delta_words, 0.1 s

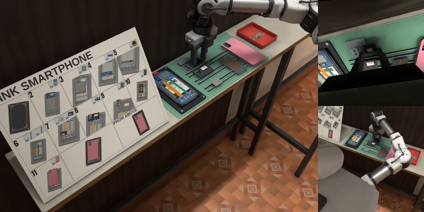R 146 762 935, 0 100 0, 76 0 65, 38. Base. Camera 783, 0 74 68, 100 -1 0

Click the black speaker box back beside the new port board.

R right 1 down 6 B500500500
